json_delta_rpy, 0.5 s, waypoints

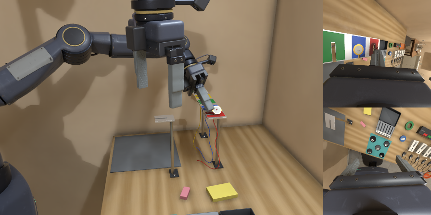R 423 -142 1173, 0 0 -100, 0 -100 0, 110. L 676 14 1021, 1 -74 -67, -30 -65 70, 0. Base. Camera 210 -537 1331, 45 80 -39, 86 -50 -4

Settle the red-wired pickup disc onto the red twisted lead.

{"right": {"rotation": {"roll": -0.1, "pitch": 0.0, "yaw": 0.0}}, "left": {"position": {"x": -0.2, "y": 0.0, "z": -0.2}, "rotation": {"roll": 0.1, "pitch": 0.0, "yaw": 0.0}, "grip": 0.14}, "base": {"forward": -0.1, "left": 0.3, "turn_left": 0.0}}
